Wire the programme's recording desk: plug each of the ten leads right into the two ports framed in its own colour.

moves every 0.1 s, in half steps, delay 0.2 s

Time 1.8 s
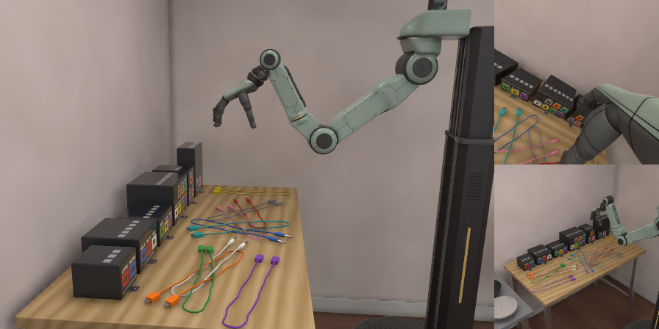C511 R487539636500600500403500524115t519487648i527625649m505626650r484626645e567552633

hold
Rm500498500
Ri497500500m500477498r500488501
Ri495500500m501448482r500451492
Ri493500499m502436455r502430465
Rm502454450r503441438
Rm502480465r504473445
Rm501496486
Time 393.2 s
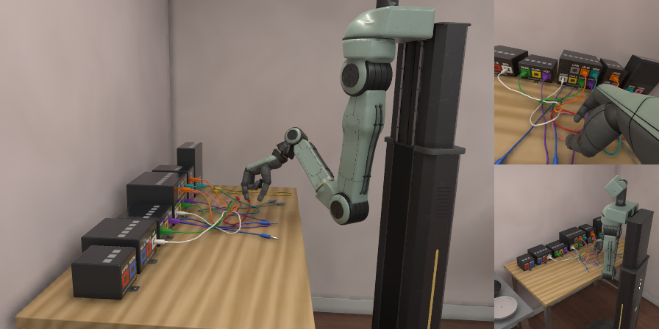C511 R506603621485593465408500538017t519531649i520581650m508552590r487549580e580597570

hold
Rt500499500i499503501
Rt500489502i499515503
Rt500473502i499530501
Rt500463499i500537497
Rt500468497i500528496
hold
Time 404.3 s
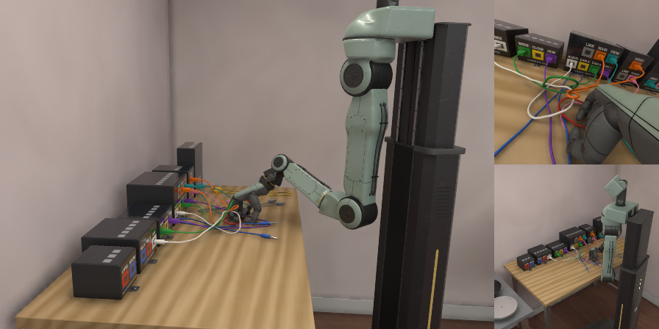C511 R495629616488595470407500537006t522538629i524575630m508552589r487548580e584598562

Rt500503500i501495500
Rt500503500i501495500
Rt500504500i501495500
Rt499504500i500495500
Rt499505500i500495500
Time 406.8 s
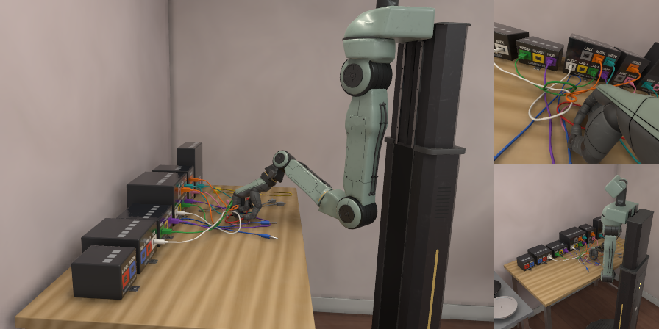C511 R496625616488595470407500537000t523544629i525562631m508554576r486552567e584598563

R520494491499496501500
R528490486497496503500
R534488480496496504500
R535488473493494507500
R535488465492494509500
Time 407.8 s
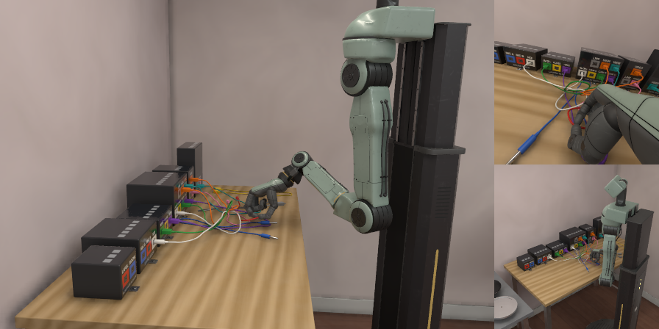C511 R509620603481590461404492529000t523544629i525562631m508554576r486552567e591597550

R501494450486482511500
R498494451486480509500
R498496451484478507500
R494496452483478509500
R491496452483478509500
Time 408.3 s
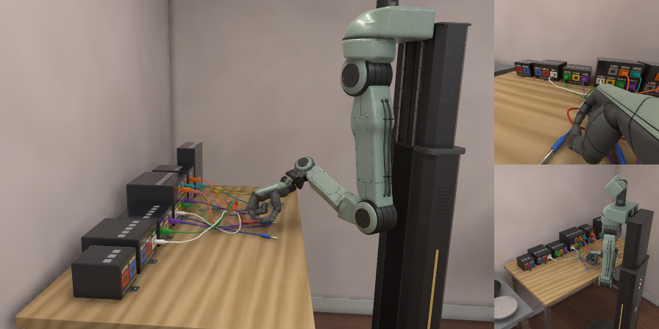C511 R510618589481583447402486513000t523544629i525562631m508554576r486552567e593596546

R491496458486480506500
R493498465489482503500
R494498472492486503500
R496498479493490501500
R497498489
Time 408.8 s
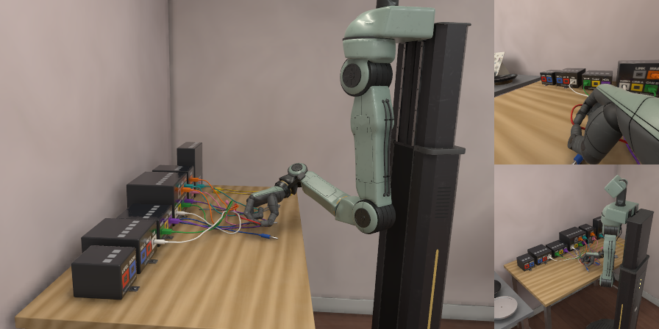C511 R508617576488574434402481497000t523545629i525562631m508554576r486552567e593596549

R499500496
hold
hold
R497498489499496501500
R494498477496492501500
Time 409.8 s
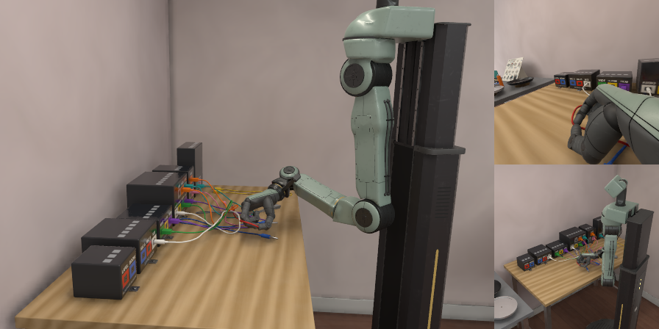C511 R506616566498570429403481484000t523545629i525562631m508554576r486552567e594597552

R489496449501486493500
R487496453501488496500
R490496462503490494500
R493496470504492496500
R494498477503494497500
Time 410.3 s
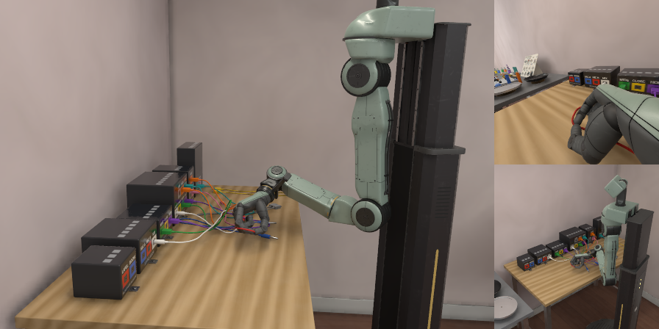C511 R504615552512570430406487470000t523544629i525562631m508554576r486552567e593597556

R497498489
hold
R500500500
hold
hold
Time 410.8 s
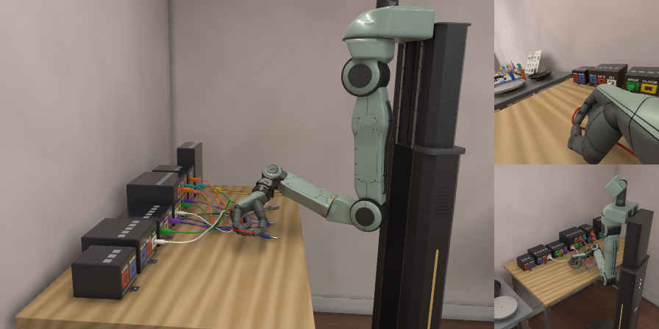C511 R503615548516571431406489467000t523544629i525562631m508554576r487552567e592597558

hold
R500514500
R500528497
R500536494501498499500
R499536490
R494528475506494497500
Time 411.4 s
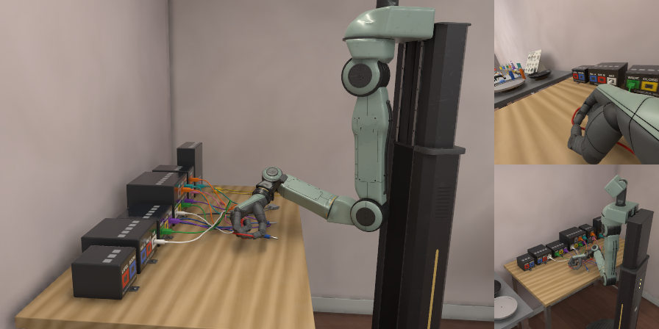C511 R503619548517571431406489466000t523544629i525562631m508554576r487552567e593597557

R491520458510490493500
R489510446513488490500
R489502446511490491500
R493498467507494496500
R497498489
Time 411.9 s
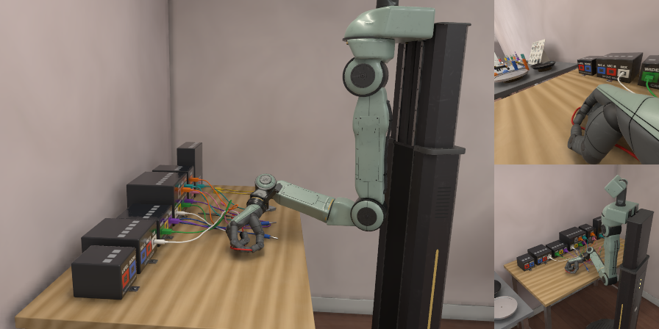C511 R501625539525574438409497459000t523544629i525562631m508554576r487552567e592597559

hold
hold
hold
R500500500
hold
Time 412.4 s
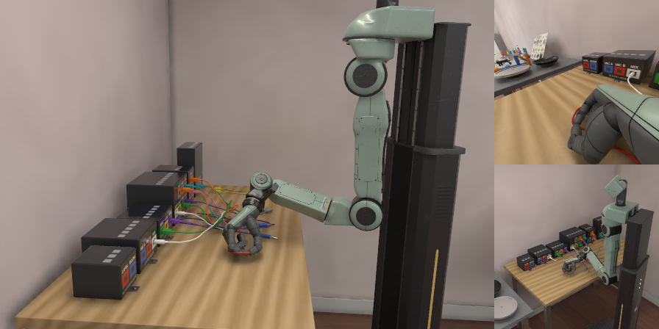C511 R501625535528575441410500457000t523544629i525562631m508554576r487552567e591597560

hold
hold
hold
R503484506494500500500t500508496i501493496
R506468511492502500500t501509495i502492495
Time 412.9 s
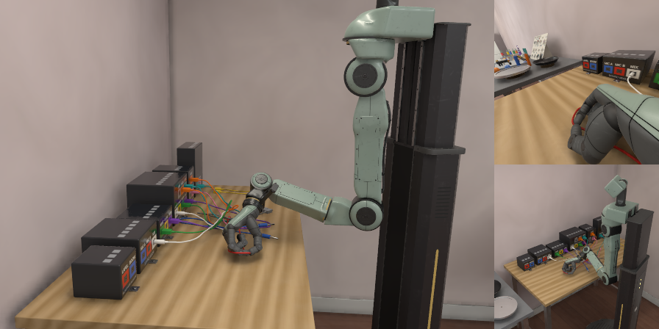C511 R501625535528575441410500457000t523544629i525562631m508554576r487552567e591597560

R509452517489504500500
R513442521484504499500t500510495
R513436524480504500500
R513432527480506503500
R513432532482510504500
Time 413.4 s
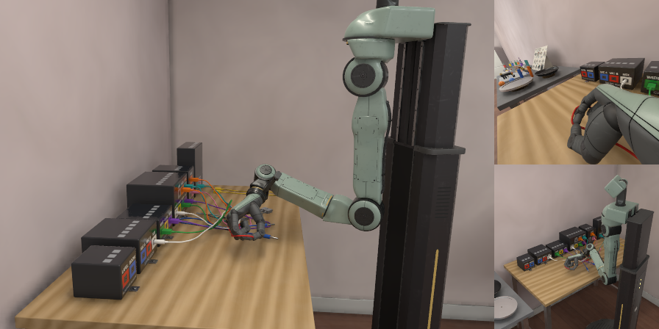C511 R503613539526568432408495460000t524545629i527561630m508554576r487552567e591598560

R514434537482512507500
R516434538480514511500
R516438541482516516500
R514442542486518517500
R513446544487518518500
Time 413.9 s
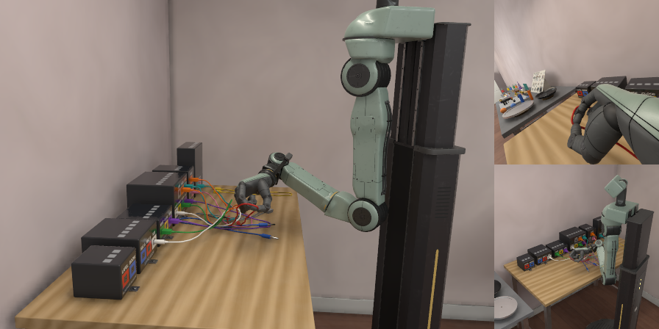C511 R506592550509555417405479475000t524545629i527561630m508554576r487552567e592597557

R513448547487520518500
R511448548490520518500
R510448552492518517500
R509448557493518516500
R506452559493518513500
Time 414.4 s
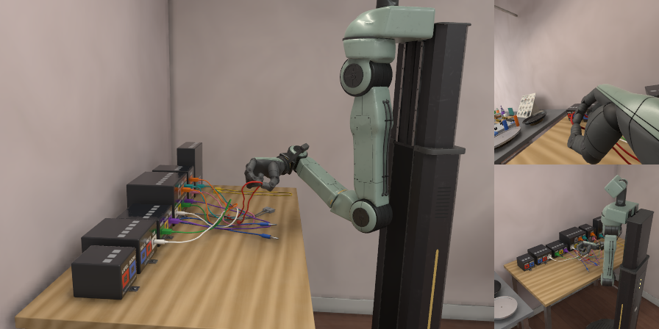C511 R508578562486548413407463494000t524545629i527561630m508554576r487552567e592597553

R503454562493516510500
R500456565494514506500
R499460566497514503500
R499464569497514500500
R496466569497512497500
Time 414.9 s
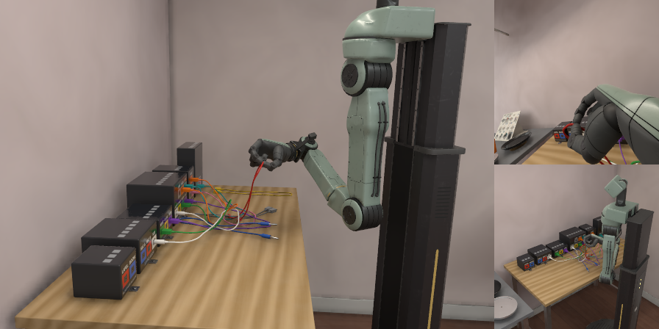C511 R509565579468541414412455511000t524545629i527561630m508554576r487552567e587598557

R493470561500510497500
R493478550500510497500
R494484540500508497500
R496488530500506497500
R497494517
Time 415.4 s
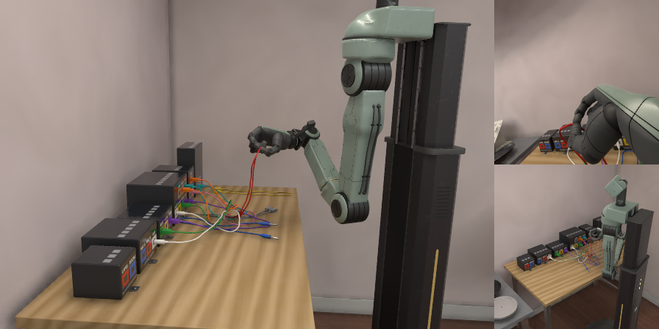C511 R507557596460541418412457521000t524545629i527561630m508554576r487552567e581597571

hold
hold
hold
hold
R497492511500502500500
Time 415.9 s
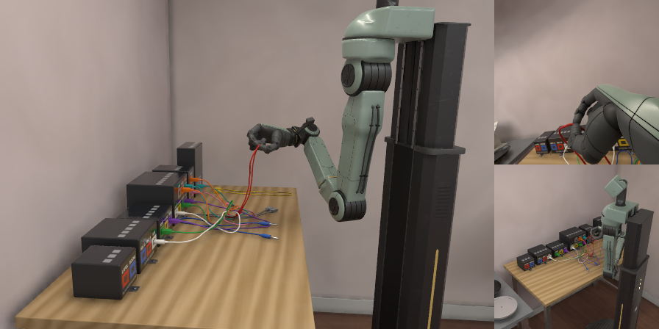C511 R507556599459541419412458522000t524545629i527561630m508554576r487552567e580597575

R496484524500504497500
R494478534500504497500
R493474541500504497500
R493472547500506497500
R492468551500506497500
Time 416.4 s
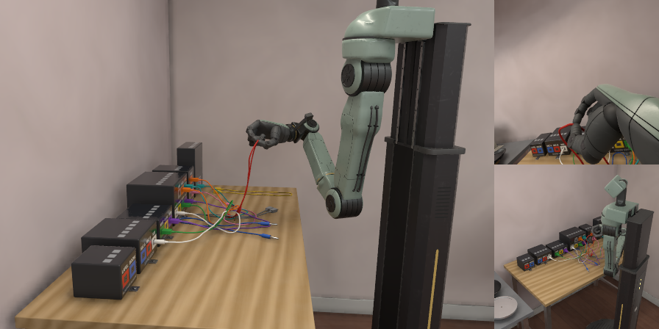C511 R505552605458542420412459525000t524545629i527561630m508554576r487552567e578596580

R492466551500506494500
R492466551500508494500
R492466548500510494500
R492464548499512493500
R493462547496512493500
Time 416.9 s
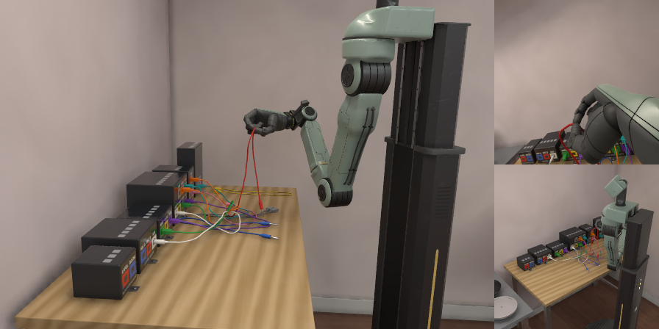C511 R503543619455544422412463530000t524545629i527561630m508554576r487552567e574592595

R492462545496512493500
R492460545496512493500
R492458545496512493500
R490458544496512493500
R490458541494510494500
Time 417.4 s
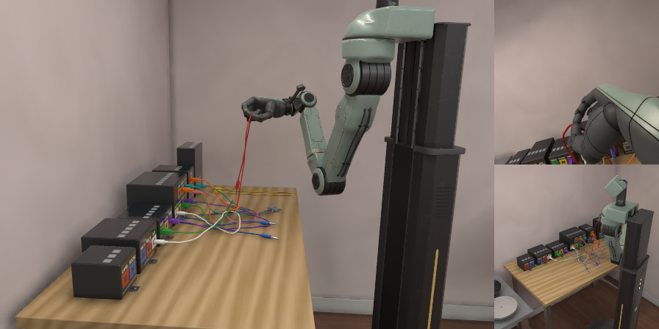C511 R500532632450544426414471541000t524545629i527561630m508554576r487552567e571585610

R492462534494506497500
R493468527493504499500
R496472521
R496478516497502500500
R497488508497502500500
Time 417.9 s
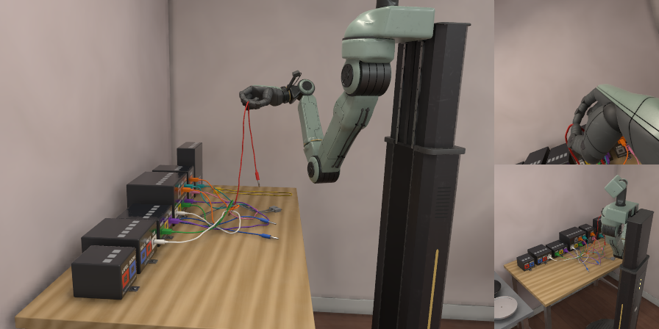C511 R498522642447542427415477548000t524545629i527561630m508554576r487552567e568578621

hold
hold
hold
hold
hold
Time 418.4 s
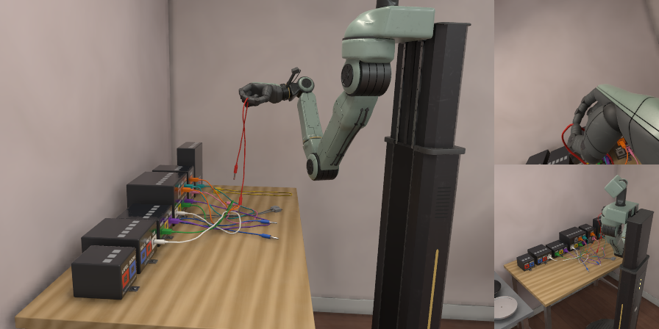C511 R497520644446541426416478549000t524545629i527561630m508554576r487552567e567576624

hold
hold
hold
hold
hold
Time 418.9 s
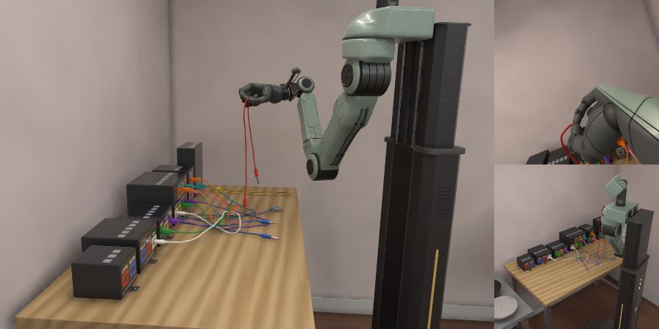C511 R497520644446541427416478549000t524545629i527561630m508554576r487552567e567576624

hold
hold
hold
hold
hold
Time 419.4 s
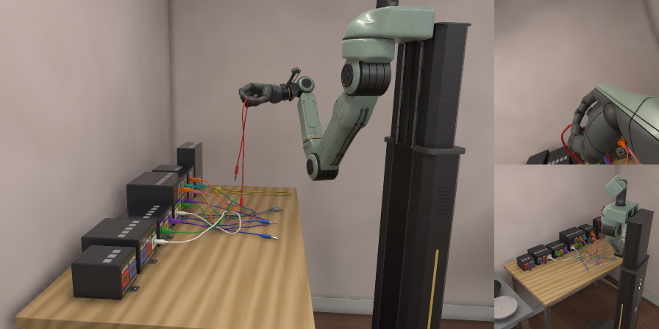C511 R497520644446541426416478549000t524545629i527561630m508554576r487552567e567576624

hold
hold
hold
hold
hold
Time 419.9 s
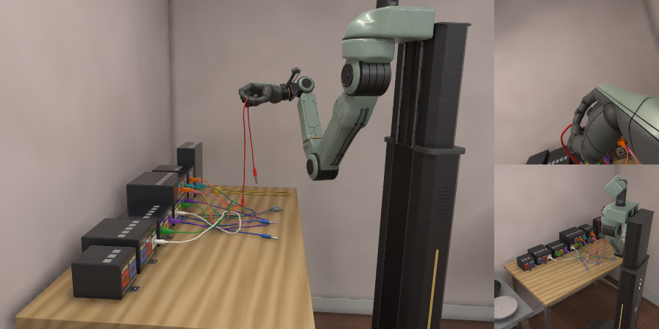C511 R497520644446541426416478549000t524545629i527561630m508554576r487552567e567576624

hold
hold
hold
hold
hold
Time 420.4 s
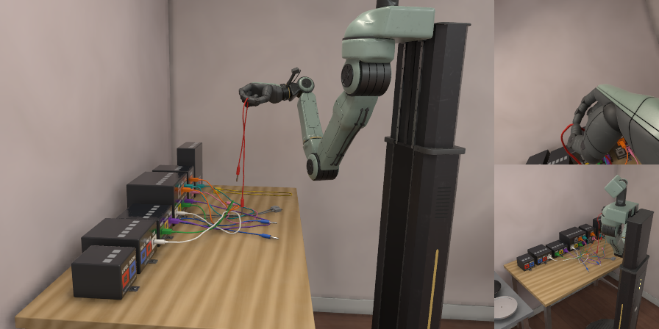C511 R497520644446541426416478549000t524545629i527561630m508554576r487552567e567576624

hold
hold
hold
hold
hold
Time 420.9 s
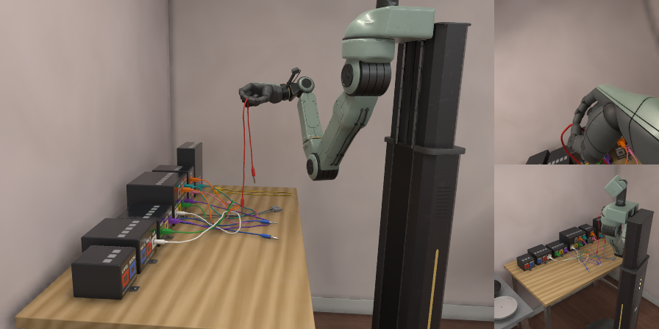C511 R497520644446541426416478549000t524545629i527561630m508554576r487552567e567576624

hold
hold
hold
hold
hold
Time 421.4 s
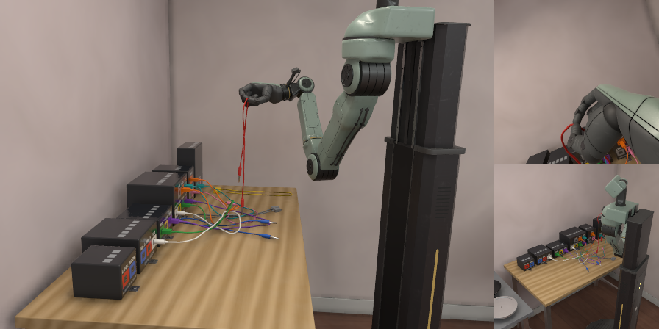C511 R497520644446541426416478549000t524545629i527561630m508554576r487552567e567576624

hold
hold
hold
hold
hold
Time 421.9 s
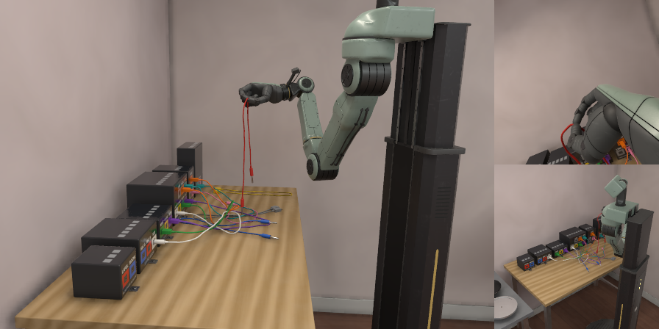C511 R497520644446541426416478549000t524545629i527561630m508554576r487552567e567576624

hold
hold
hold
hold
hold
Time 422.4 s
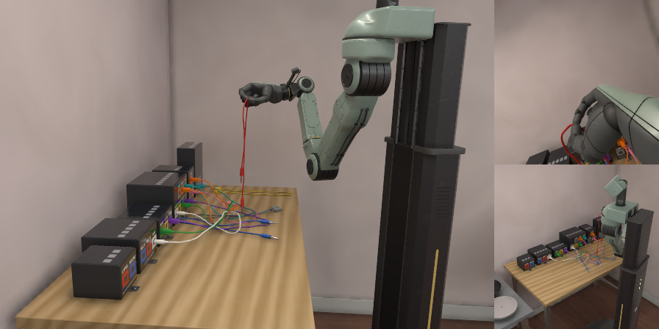C511 R497520644446541426416478549000t524545629i527561630m508554576r487552567e567576624

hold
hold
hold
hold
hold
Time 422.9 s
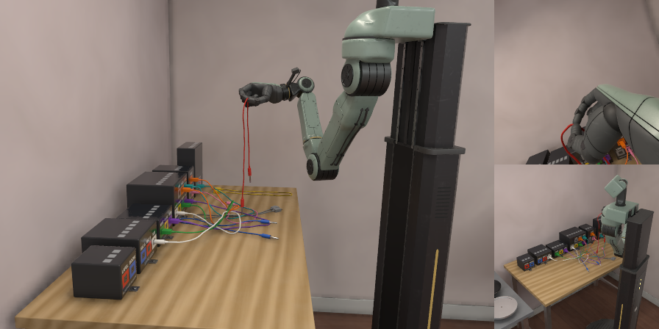C511 R497520644446541426416478549000t524545629i527561630m508554576r487552567e567576624

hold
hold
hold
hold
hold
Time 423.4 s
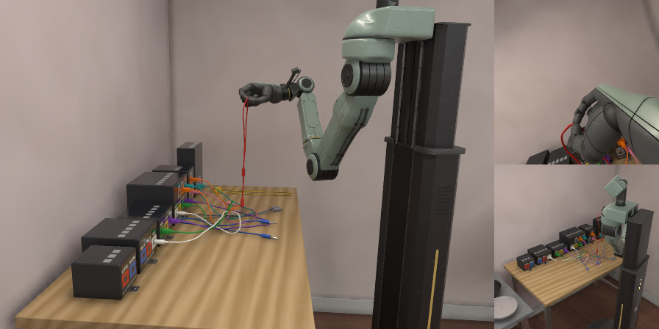C511 R497520644446541426416478549000t524545629i527561630m508554576r487552567e567576624

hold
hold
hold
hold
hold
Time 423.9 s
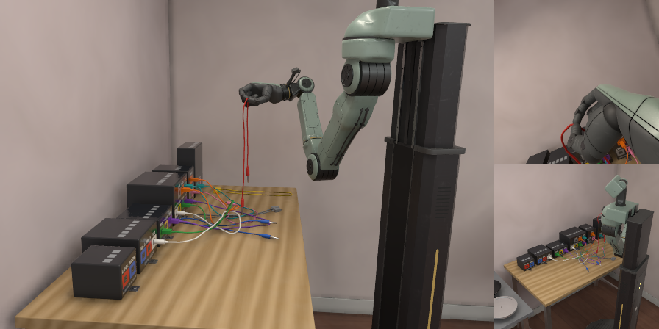C511 R497520644446541426416478549000t524545629i527561630m508554576r487552567e567576624

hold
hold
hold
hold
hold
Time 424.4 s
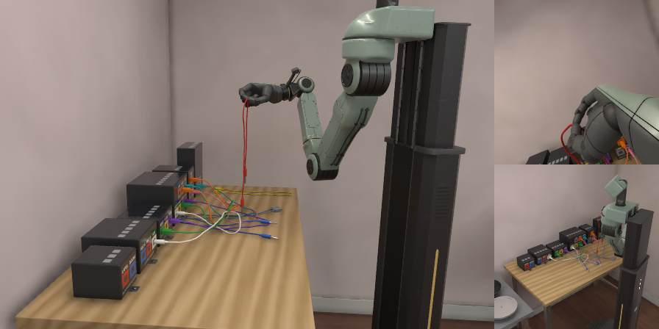C511 R497520644446541426416478549000t524545629i527561630m508554576r487552567e567576624

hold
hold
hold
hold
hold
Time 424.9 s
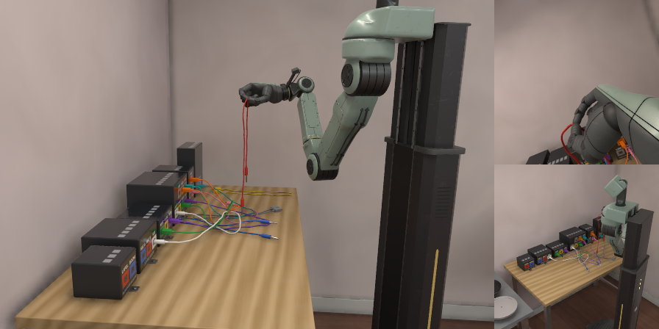C511 R497520644446541426416478549000t524545629i527561630m508554576r487552567e567576624

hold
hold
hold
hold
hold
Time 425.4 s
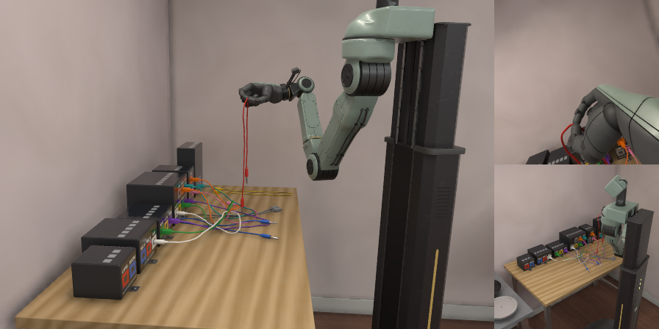C511 R497520644446541426416478549000t524545629i527561630m508554576r487552567e567576624

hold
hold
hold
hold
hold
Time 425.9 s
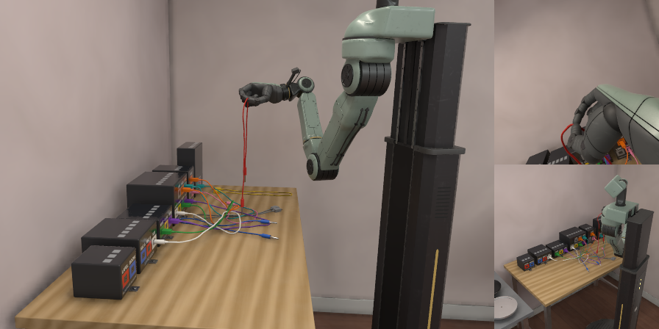C511 R497520644446541426416478549000t524545629i527561630m508554576r487552567e567576624

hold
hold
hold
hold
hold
